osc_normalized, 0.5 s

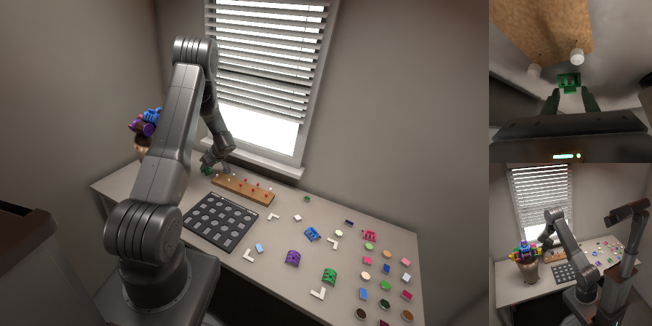R 627 112 36, 29 50 -82, -86 50 0, 42. Base. Camera -203 -259 672, 81 19 -56, 26 -96 6

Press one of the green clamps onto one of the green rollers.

[-0.003, -0.001, 0.009, 0.003, 0.005, 0.000, 1.00, 0.000, 0.000, 0.000]
